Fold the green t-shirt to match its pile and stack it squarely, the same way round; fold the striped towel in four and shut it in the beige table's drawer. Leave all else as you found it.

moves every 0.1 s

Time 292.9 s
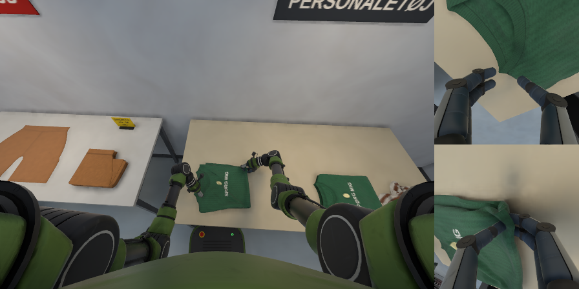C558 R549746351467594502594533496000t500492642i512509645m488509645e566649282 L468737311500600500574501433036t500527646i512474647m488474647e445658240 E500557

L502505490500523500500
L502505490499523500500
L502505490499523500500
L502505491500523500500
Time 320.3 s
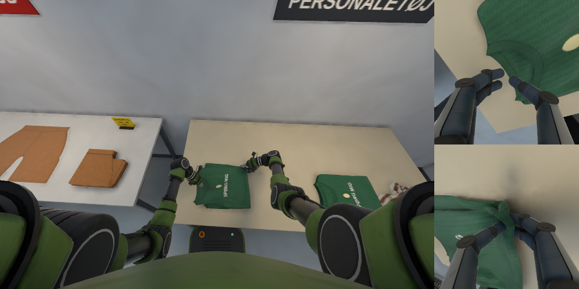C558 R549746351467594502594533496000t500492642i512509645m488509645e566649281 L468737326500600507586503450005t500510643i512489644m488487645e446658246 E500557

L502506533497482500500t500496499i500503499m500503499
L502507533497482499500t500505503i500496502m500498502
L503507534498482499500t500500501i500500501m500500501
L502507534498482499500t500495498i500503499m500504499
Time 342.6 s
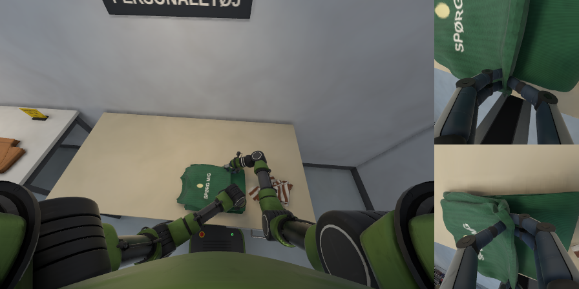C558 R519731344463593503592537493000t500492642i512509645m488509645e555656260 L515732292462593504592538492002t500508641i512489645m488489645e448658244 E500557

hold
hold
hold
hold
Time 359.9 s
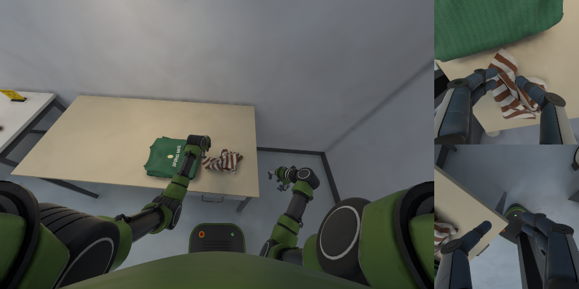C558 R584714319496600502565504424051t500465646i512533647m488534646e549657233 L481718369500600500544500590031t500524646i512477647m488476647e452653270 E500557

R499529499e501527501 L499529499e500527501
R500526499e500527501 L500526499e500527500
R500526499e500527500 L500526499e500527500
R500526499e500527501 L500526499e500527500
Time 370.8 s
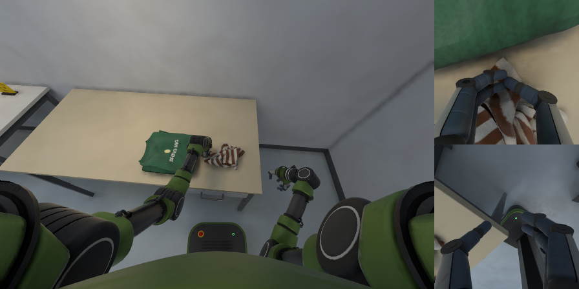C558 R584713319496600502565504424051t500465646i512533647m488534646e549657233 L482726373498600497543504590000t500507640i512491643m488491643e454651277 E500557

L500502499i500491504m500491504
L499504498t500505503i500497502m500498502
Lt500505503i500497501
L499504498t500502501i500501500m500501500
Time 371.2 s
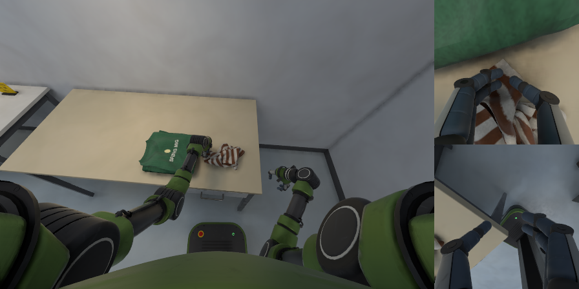C558 R584713319496600502565504424051t500465646i512533647m488534646e549657233 L482726374498600497543503590011t500513644i512486646m488485646e454651278 E500557

L499504498t500494498i500506498m500507498
L499503498t500489495i500511496m500511496
Lt500491496i500509497m500509497
Lt500490496i500509497m500509497
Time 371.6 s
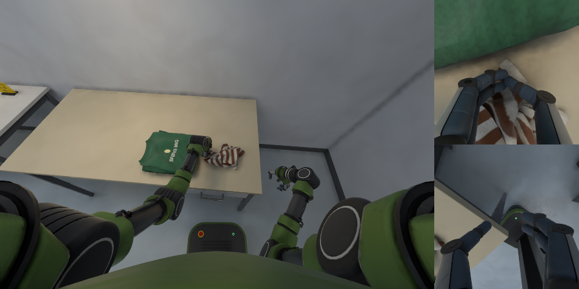C558 R584713319496600502565504424051t500465646i512533647m488534646e549657233 L482726373498600497543504590000t500504640i512494643m488494643e454651277 E500557

Lt500495499i500505499m500504499
L500501498t500496499
L500502499t500508504i500494503m500495503
Lt500502501i500499501m500500501
Lt500494498i500505499m500505499
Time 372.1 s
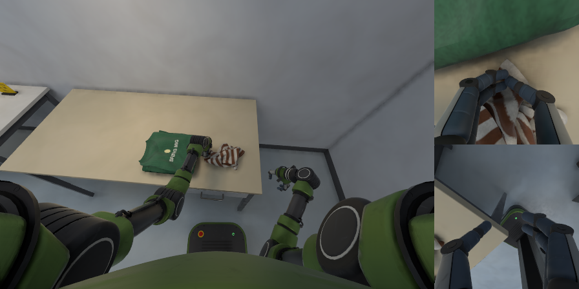C558 R584713319496600502565504424051t500465646i512533647m488534646e549657233 L482726373498600497543503590000t500506642i512494643m488494644e454651277 E500557

L499503498t500488494i500509496m500509496
Li500508497
Lt500483490i500514494m500514493
Lt500482489i500515493m500515493
Lm500515493
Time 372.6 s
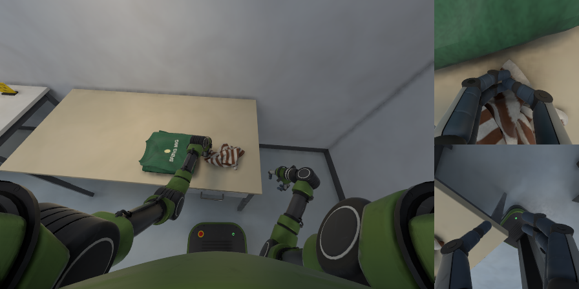C558 R584713319496600502565504424051t500465646i512533647m488534646e549657233 L482727373498600497543504590000t500501640i512498642m488498643e454651277 E500557

Lt500483489i500514493m500515493
hold
Lt500483489i500515493m500515492
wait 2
L500495499500501500500t500485491i500512494m500513494
L500490498500503500500t500496498i500502499m500503499
L501489498500504499500t500509504i500491503m500492503
L501491498500504499500t500513505i500488503m500488503
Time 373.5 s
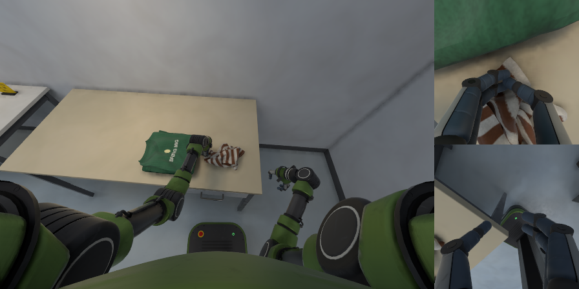C558 R584713319496600502565504424051t500465646i512533647m488534646e549657233 L482724373498600497545503589000t500503641i512496644m488497644e454651276 E500557

L501494498500503500500t500516505i500485503m500485503
L501495499501503500500t500509503i500493502m500492502
L501495499501503500500t500511501i500489501m500489501
L501496499500504500500t500504500i500496500m500496500
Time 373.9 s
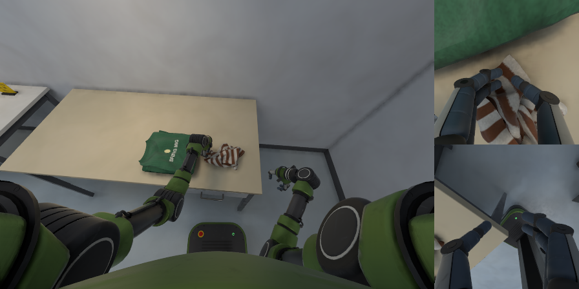C558 R584713319496600502565504424051t500465646i512533647m488534646e549657233 L483723372499600498549503587017t500517646i512484647m488484647e454651276 E500557

L501495499500504500500t500510500i500490500m500490500
L501495499500503499500t500503500i500497500m500497500
L501495499501503499500t500510500i500490500m500490500
L501496498501503499500t500503500i500497500m500497500
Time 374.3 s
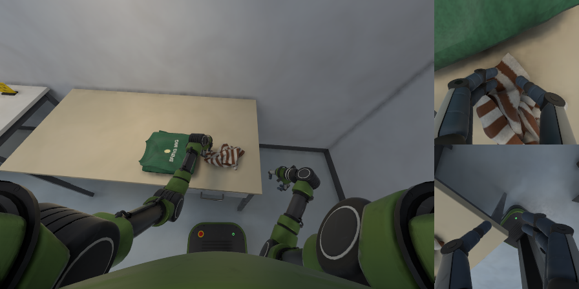C558 R584713319496600502565504424051t500465646i512533647m488534646e549657233 L483721372499600498552503585032t500525646i512476647m488476647e454651276 E500557

L501496498501504500500t500510500i500490500m500490500
L501496498500504500500t500502500i500497500m500497500
L501495499500504500500t500510500i500490500m500490500
L501495499500503500500t500508500i500491500m500491500
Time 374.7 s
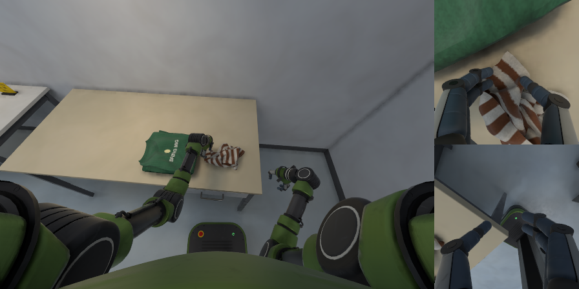C558 R584713319496600502565504424051t500465646i512533647m488534646e549657233 L484720372499600498556502583047t500532646i512469647m488469647e454651275 E500557

hold
hold
L500499499
hold
hold
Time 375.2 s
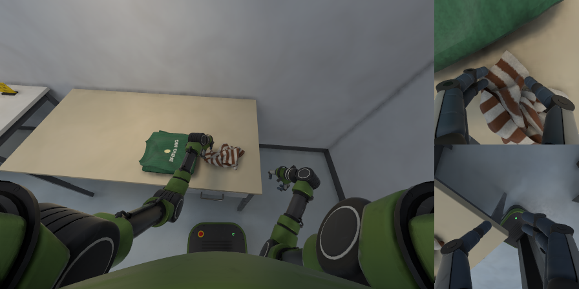C558 R584713319496600502565504424051t500465646i512533647m488534646e549657233 L484720372499600498557502582061t500539646i512461647m488461647e454651275 E500557

L500502499500496500500
L501505498500491500500i500501500m500501500
L502508497501487500500
L502509497501486499500
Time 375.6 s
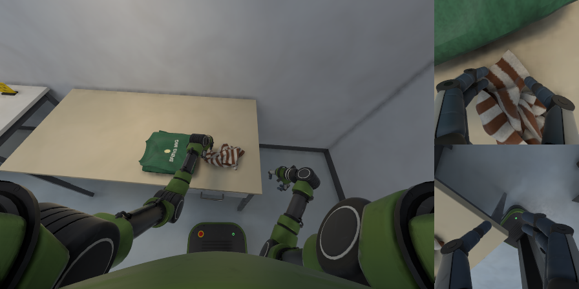C558 R584713319496600502565504424051t500465646i512533647m488534646e549657233 L485721372499600498549502587061t500539646i512461647m488461647e454652275 E500557

L501511498501490499500
L500512498500494500500
L500510498
L500505499
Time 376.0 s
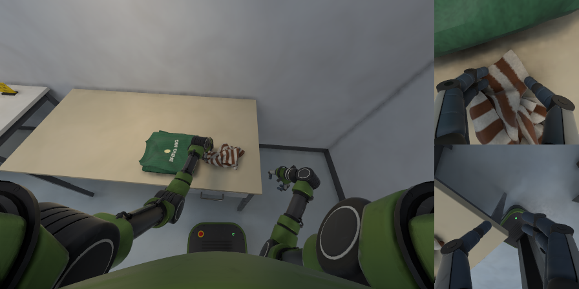C558 R584713319496600502565504424051t500465646i512533647m488534646e549657233 L485725371499600498542502591061t500540646i512462647m488462647e455652275 E500557

hold
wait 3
L499502499t500500499
hold
hold
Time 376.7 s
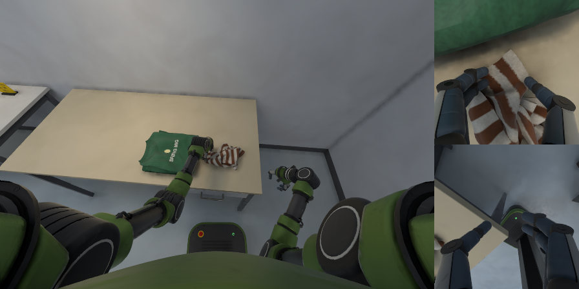C558 R584713319496600502565504424051t500465646i512533647m488534646e549657233 L485726372499600499542501591061t500540645i512462647m488462647e455652275 E500557

L500502499
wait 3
L499502499t500493500i500506499m500506499
Lt500486498i500511498m500511498
Lt500481497i500515498m500515498
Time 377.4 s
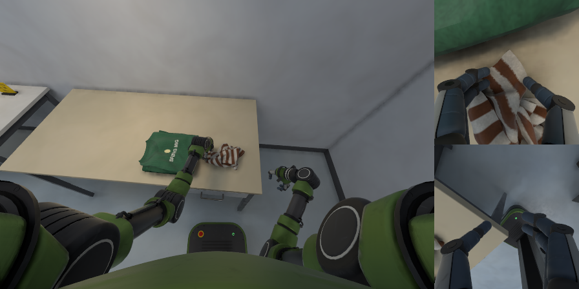C558 R584713319496600502565504424051t500465646i512533647m488534646e549657233 L485726372499600499542501591051t500534644i512466646m488466646e455651275 E500557

L499502498t500484497i500513498m500513498
L499502498t500492499i500508499m500508499
Lt500498501i500504500m500504500
Lt500501502i500501501m500502501
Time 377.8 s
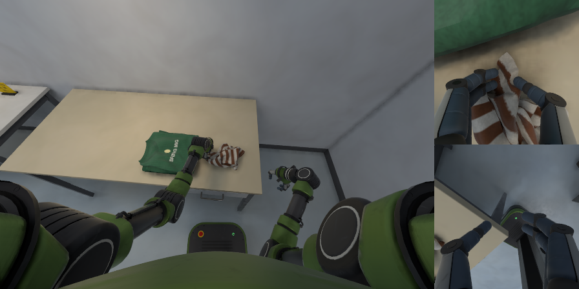C558 R584713319496600502565504424051t500465646i512533647m488534646e549657233 L485726372499600499542502591025t500520643i512478645m488478645e455652275 E500557

L500502499t500502502m500500501
Li500499501m500500501
Lt500503502
Lt500505502i500497501m500498501
Lt500510502i500493501m500494501
Lt500513502i500491501m500491501
L499502498t500513502i500491501m500491501
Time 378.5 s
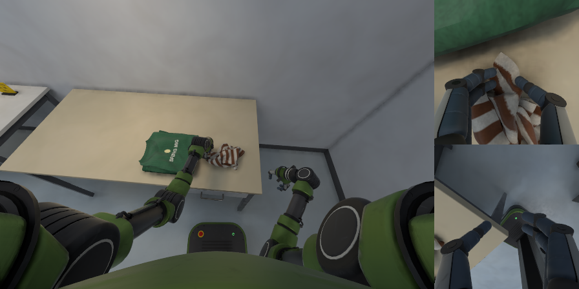C558 R584713319496600502565504424051t500465646i512533647m488534646e549657233 L485726372499600499542501591034t500524644i512474646m488474646e455651275 E500557

Lt500512502i500492501m500492501
Lt500510501i500494501m500494501
Lt500508501
Lt500503500i500498500m500498500
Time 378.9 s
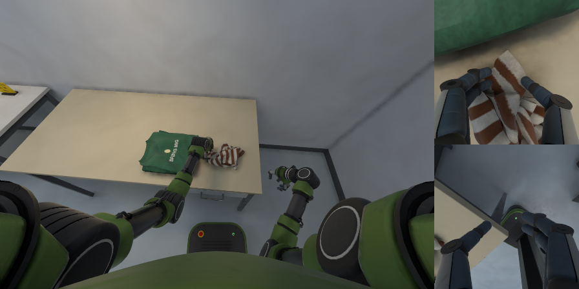C558 R584713319496600502565504424051t500465646i512533647m488534646e549657233 L485726372500600499542501591050t500534645i512467647m488467647e455652275 E500557

Lt500491499i500506499m500506499
L499502498t500479495i500515497m500515497
Lt500469490i500523494m500523494
Lt500473490i500522494m500522494
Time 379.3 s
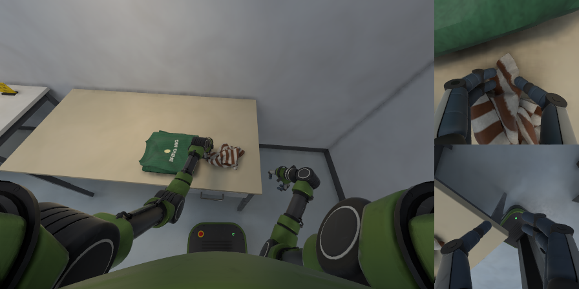C558 R584713319496600502565504424051t500465646i512533647m488534646e549657233 L485726371499600499542502591020t500516641i512479644m488479644e454652275 E500557

L500501499t500486496i500514497m500514497
Lt500499503i500505501m500505501
L500501499t500506506i500499503m500499503
L499502499t500507505i500497503m500498502
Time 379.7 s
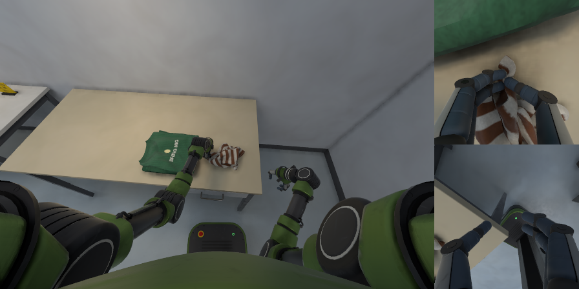C558 R584713319496600502565504424051t500465646i512533647m488534646e549657233 L485726371499600498542502591000t500506640i512491643m488490643e455652275 E500557

Lt500505504m500498502
L499503499t500504503i500497502m500497502
Lt500505503i500496502m500497502
L499503499
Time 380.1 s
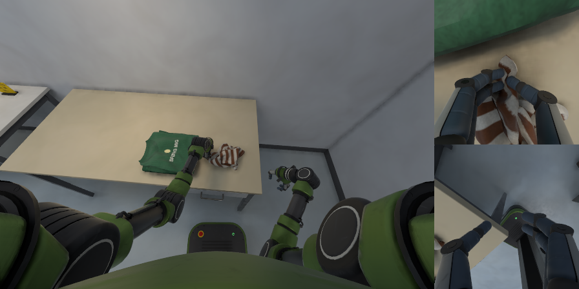C558 R584713319496600502565504424051t500465646i512533647m488534646e549657233 L485726372499600499542501591003t500509642i512488645m488489644e455652275 E500557

Lt500508502i500495501m500494502
L499503498t500513503i500491502m500489502
L499503498t500516503i500488502m500487502
L499503498t500515503i500489501m500487502
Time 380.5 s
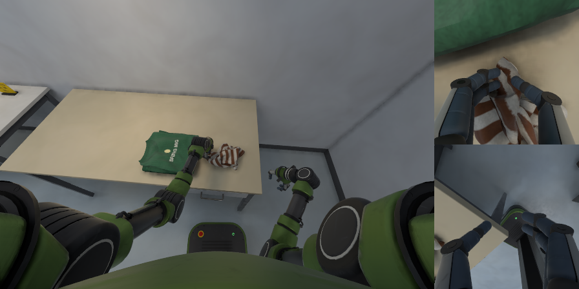C558 R584713319496600502565504424051t500465646i512533647m488534646e549657233 L485726372499600499542501591021t500518644i512480646m488481646e455651275 E500557

L499503498t500514503i500491501m500489502
L499503498t500513502i500493500m500492501
Lt500511502i500498500m500493501
L499503498t500505501m500497500
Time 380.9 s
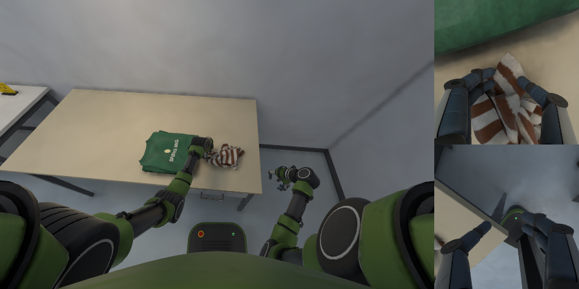C558 R584713319496600502565504424051t500465646i512533647m488534646e549657233 L485726372500600499542501591038t500527645i512472647m488472647e455652275 E500557

Lt500492499i500507499m500507499
Lt500480494i500515496m500516496
L499502498t500471487i500523492m500524492
Lt500474488i500521492m500522492
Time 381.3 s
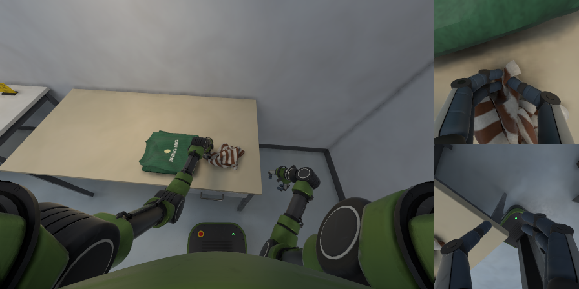C558 R584713319496600502565504424051t500465646i512533647m488534646e549657233 L485726371499600499542502591000t500505637i512489642m488489642e455652275 E500557

L500500499t500487495i500512496m500513496
L500501499t500499503i500504501m500503501
L500502499t500504504i500500502m500499502
L499503499t500505504i500499502m500499502
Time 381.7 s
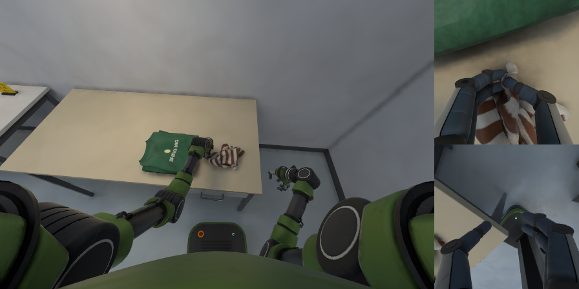C558 R584713319496600502565504424051t500465646i512533647m488534646e549657233 L485726372499600499542502591000t500505639i512489644m488491643e455652275 E500557

Lt500506504m500498502
Lt500506504i500498502m500497503
Li500497502m500496502
Lt500505503m500496502
Lt500506502i500497501m500495502
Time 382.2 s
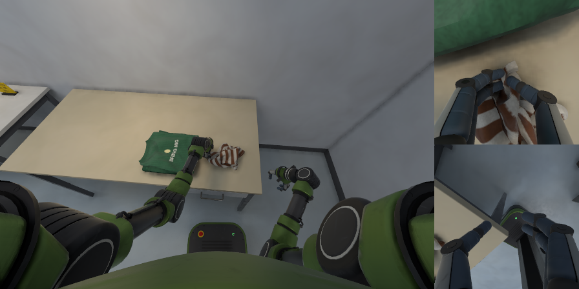C558 R584713319496600502565504424051t500465646i512533647m488534646e549657233 L485726372499600499542501591003t500509642i512488645m488489644e455651276 E500557

L499503498t500509503i500495501m500493502
Lt500511503i500493501m500492502
Lt500511503i500494501m500492502
Lt500511503i500495501m500493502
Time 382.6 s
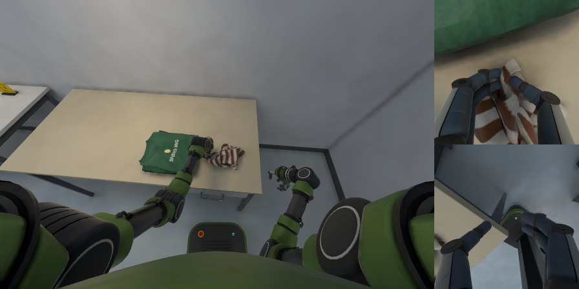C558 R584713319496600502565504424051t500465646i512533647m488534646e549657233 L485726372499600499542501591014t500515644i512482646m488484645e455651275 E500557

L499503497t500506503i500498501m500496502
Lt500499500i500503499m500502500
Lt500491497i500509497m500508498
L499503498t500485494i500514496m500512496
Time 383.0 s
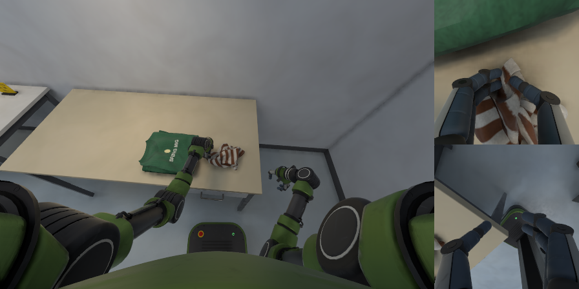C558 R584713319496600502565504424051t500465646i512533647m488534646e549657233 L485726372499600499542501591008t500512643i512486645m488487645e455652275 E500557

Lt500485493i500513495m500512495
Lt500486493i500513495m500512495
L499501499t500492497i500508497m500507498
Lt500495499i500504499m500504499
L499502499t500498500i500502500m500502500
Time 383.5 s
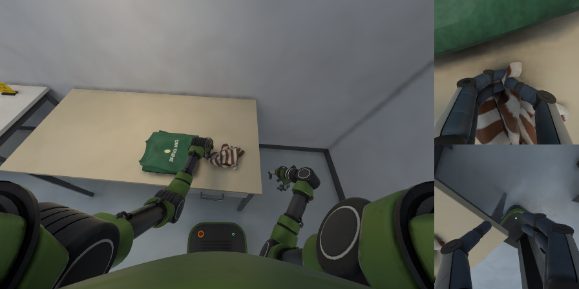C558 R584713319496600502565504424051t500465646i512533647m488534646e549657233 L485726371499600499542502591000t500505641i512491644m488492643e455652275 E500557

Lt500500501i500501500m500501501
Lt500502502i500500501m500499502
Lt500504503i500498502m500498502
L499503498t500502502i500499501m500499501
Lt500499500i500502500m500501500
L499503498t500497499i500504499m500503500
Lt500491496i500508497m500508498
Lt500485492i500513494m500513495
Lt500479487i500518491m500517491
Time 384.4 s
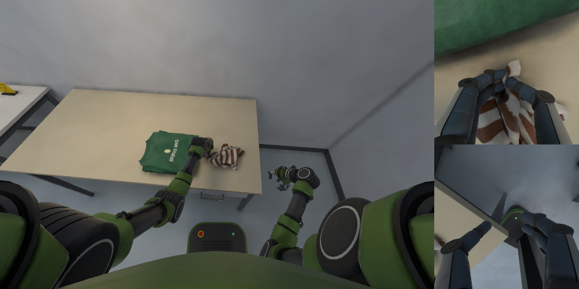C558 R584713319496600502565504424051t500465646i512533647m488534646e549657233 L485726372499600499542501591000t500505642i512492644m488494644e455651275 E500557

Lt500479487i500518491m500518491
L499502498t500479487i500518491
hold
hold
L499503498
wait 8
L500499499
L500498499501500499500
L500496498502501499500
L501493498
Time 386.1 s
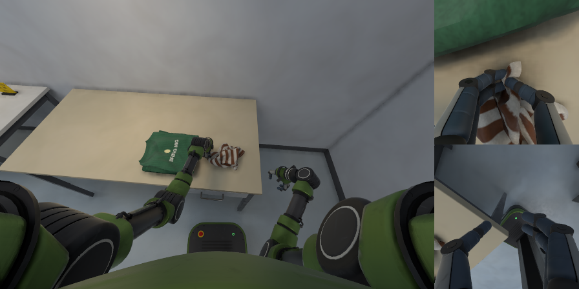C558 R584713319496600502565504424051t500465646i512533647m488534646e549657233 L485726371500600499542501591000t500505642i512493644m488494644e454652274 E500557

L501489498502501499500
L502487498
L502484498502501499500
L502483498502502500500
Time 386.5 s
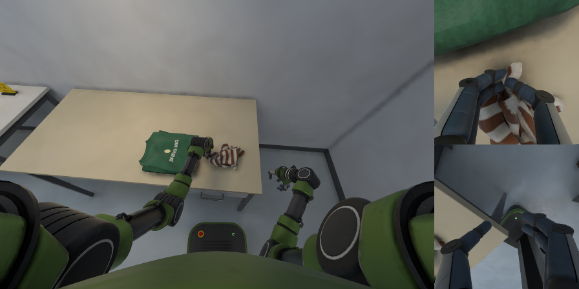C558 R584713319496600502565504424051t500465646i512533647m488534646e549657233 L485722371501600501543499590000t500505642i512493644m488494644e454653272 E500557

L502481499502502499500
L502478498502502499500
L503476498502502499500
L503473498503503499500
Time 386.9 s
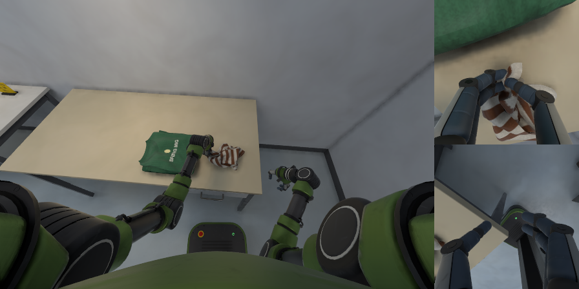C558 R584713319496600502565504424051t500465646i512533647m488534646e549657233 L486715371502600504545496589000t500505642i512493644m488494644e453653270 E500557

L504470498503503499500
L504465498504503499500
L505461498505503498500
L506456498506504498500
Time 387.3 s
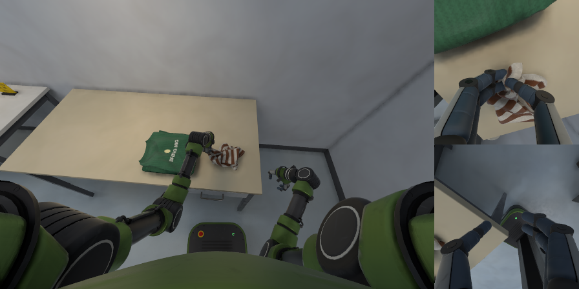C558 R584713319496600502565504424051t500465646i512533647m488534646e549657233 L488705370503600508548491587000t500505642i512493644m488494644e453654268 E500557

L506452498507504498500
L507447498508505498500
L507443497508505497500
L508439497509505497500
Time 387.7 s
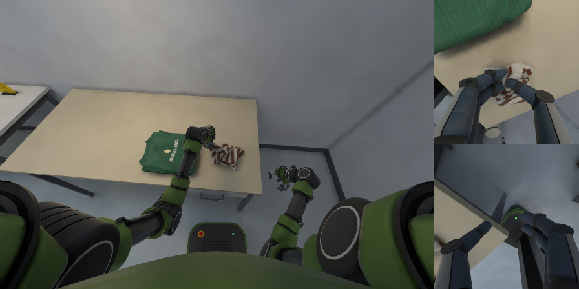C558 R584713319496600502565504424051t500465646i512533647m488534646e549657233 L490688370506598517553483583000t500505642i512493644m488494644e453655266 E500557

L508436497510505497500
L509434497511505497500
L509432497512504497500
L509430497513504496500
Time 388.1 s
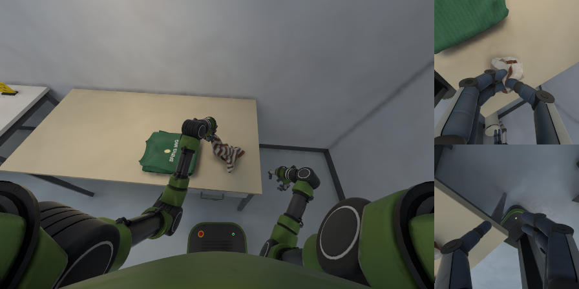C558 R584713319496600502565504424051t500465646i512533647m488534646e549657233 L493666370511595528556471577000t500505642i512493644m488494644e453655266 E500557

L508429497513504496500
L508428497514504496500
L508429497514503496500
L508429497514502496500
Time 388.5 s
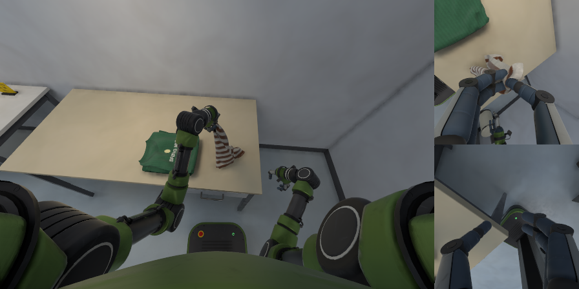C558 R584713319496600502565504424051t500465646i512533647m488534646e549657233 L496643370516589542558457569000t500505642i512493644m488494644e455653269 E500557

L508430497514502496500
L507431497514502495500
L507432497514502495500
L506434497514502495500
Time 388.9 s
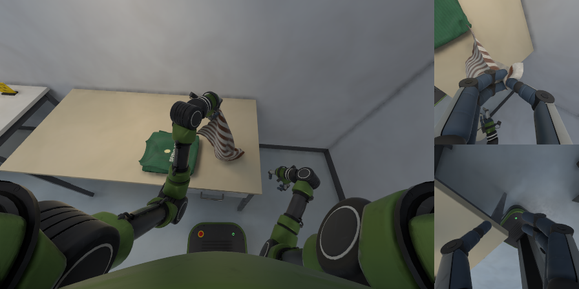C558 R584713319496600502565504424051t500465646i512533647m488534646e549657233 L499620369522580556557443560000t500505642i512493644m488494644e458651276 E500557

L506436497514501496500
L506438497513501496500
L506439497512501496500
L505442497511501497500
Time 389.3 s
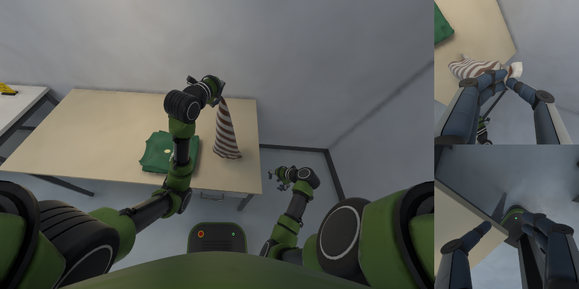C558 R584713319496600502565504424051t500465646i512533647m488534646e549657233 L502599369526570567554433550000t500505642i512493644m488494644e462647284 E500557

L505444497511501497500
L504447497511501497500
L504449497510501497500
L504452497510500497500
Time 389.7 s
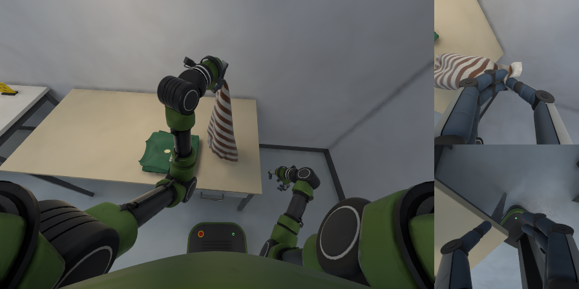C558 R584713319496600502565504424051t500465646i512533647m488534646e549657233 L503581369529561574553425541000t500505642i512493644m488494644e466641292 E500557

L504455498509500497500
L503458498509500497500
L502461498508501497500
L502464498507501498500
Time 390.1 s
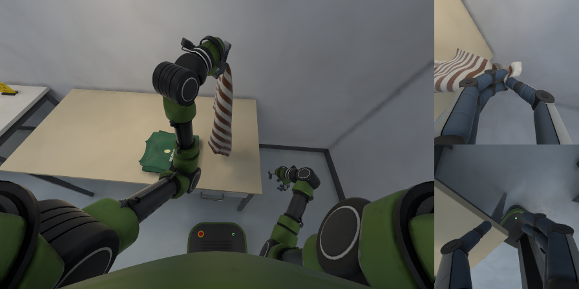C558 R584713319496600502565504424051t500465646i512533647m488534646e549657233 L505566369531552580550420533000t500505642i512493644m488494644e470635299 E500557

L502468498506500498500
L501478498504500499500
hold
hold
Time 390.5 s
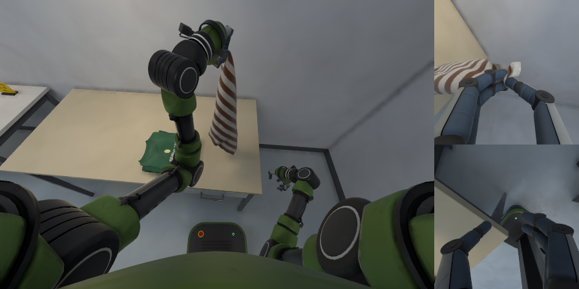C558 R584713319496600502565504424051t500465646i512533647m488534646e549657233 L506558369532547582549418529000t500505642i512493644m488494644e472631302 E500557

hold
L499499498
hold
hold
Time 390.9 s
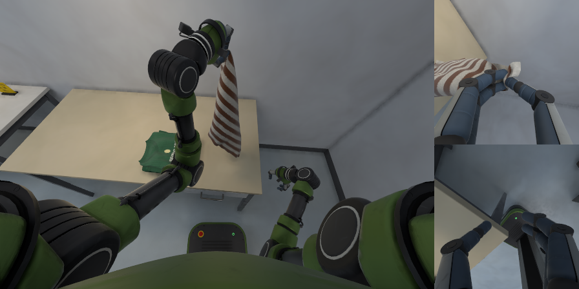C558 R584713319496600502565504424051t500465646i512533647m488534646e549657233 L506558368532547582549418528000t500505642i512493644m488494644e473630302 E500557

hold
L499499498
hold
L498499498
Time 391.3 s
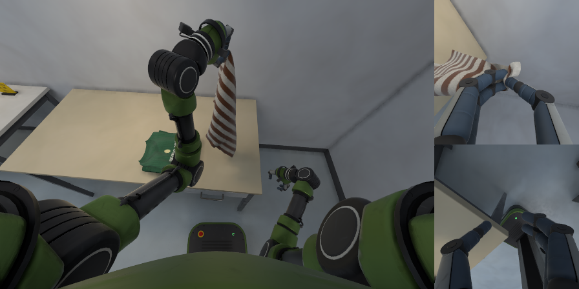C558 R584713319496600502565504424051t500465646i512533647m488534646e549657233 L506558368532547582549418528000t500505642i512493644m488494644e473630302 E500557

hold
hold
L499499498
hold
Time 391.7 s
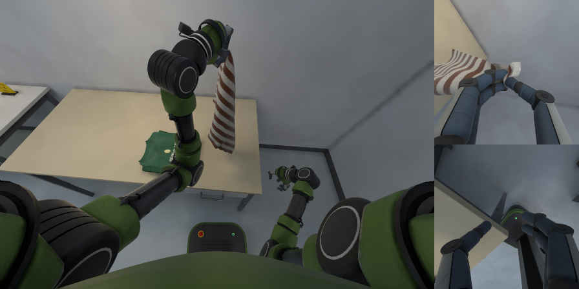C558 R584713319496600502565504424051t500465646i512533647m488534646e549657233 L506558368532547582549418528000t500505642i512493644m488494644e473630303 E500557

hold
hold
hold
hold
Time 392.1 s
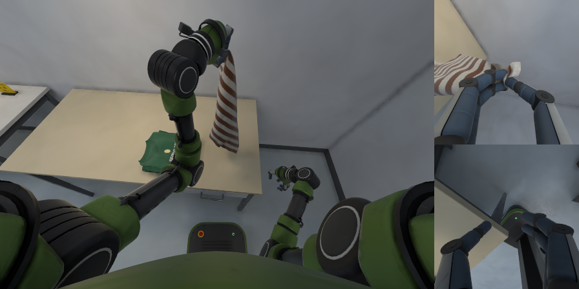C558 R584713319496600502565504424051t500465646i512533647m488534646e549657233 L506558368532547582549418528000t500505642i512493644m488494644e473630302 E500557

hold
hold
hold
hold
